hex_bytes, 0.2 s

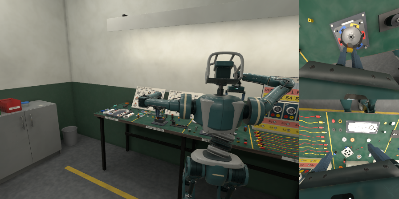R 683 303 1255, 0 100 0, -98 0 22, 110. L 87 522 1510, 2 100 6, 54 4 -84, 17. Base. Camera 611, 0 23 97, 100 -2 0

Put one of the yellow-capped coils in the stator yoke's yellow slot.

80080080080080080000080680A894800800800ED3800800800
